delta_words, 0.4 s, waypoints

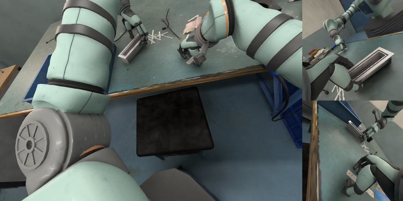R 29 357 347, -1 100 1, -61 -2 79, 20, tips 14 17 91, 14 62 92, 5 37 62. L -159 318 493, -10 97 -20, -80 4 60, 41, tips 13 -13 104, 17 -65 105, 4 -67 105. Camera 355, -27 83 50, 95 31 0

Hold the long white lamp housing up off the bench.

R down 2 tipaway 0 close 8t500505500i500493500m500500500 L right 0 close 4t500500500i500501500m500508500
